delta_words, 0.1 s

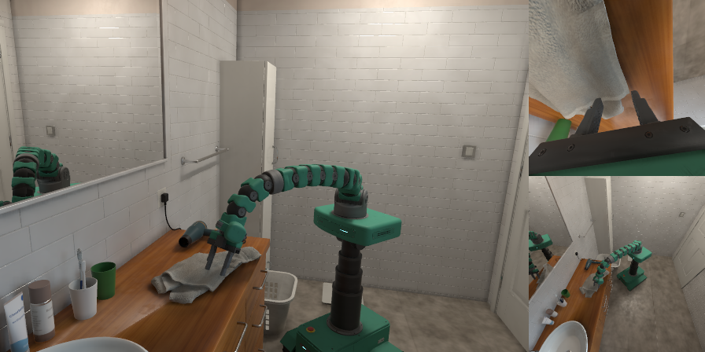R -151 555 1092, -30 89 -35, 89 13 -43, 50. Camera 799, 1 20 98, 100 -3 0

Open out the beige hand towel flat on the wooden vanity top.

R left 6 down 10 near 12 tipnear 1 ccw 1 tipleft 1
